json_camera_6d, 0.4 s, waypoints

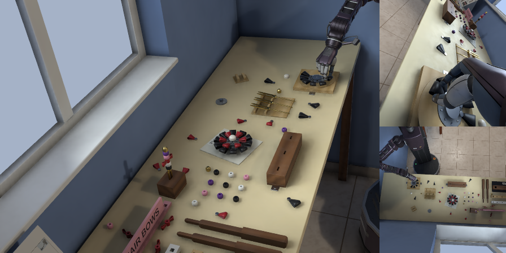R 559 -203 1927, 13 82 56, -70 47 -54, 8, tips 12 25 105, 13 54 106, 6 37 59, -9 34 53, -18 33 48. Base. Camera 1021, -13 -82 -55
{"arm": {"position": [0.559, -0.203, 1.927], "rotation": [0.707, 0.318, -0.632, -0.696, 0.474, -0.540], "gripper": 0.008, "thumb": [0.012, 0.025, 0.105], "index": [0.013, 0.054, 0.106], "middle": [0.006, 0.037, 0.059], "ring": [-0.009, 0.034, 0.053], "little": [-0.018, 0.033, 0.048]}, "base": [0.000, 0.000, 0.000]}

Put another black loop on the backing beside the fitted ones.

{"arm": {"position": [0.560, -0.194, 1.933], "rotation": [0.707, 0.318, -0.632, -0.696, 0.473, -0.540], "gripper": 0.000, "thumb": [0.013, 0.028, 0.104], "index": [0.013, 0.051, 0.105], "middle": [0.006, 0.037, 0.059], "ring": [-0.009, 0.034, 0.053], "little": [-0.017, 0.033, 0.048]}, "base": [0.000, 0.000, 0.000]}
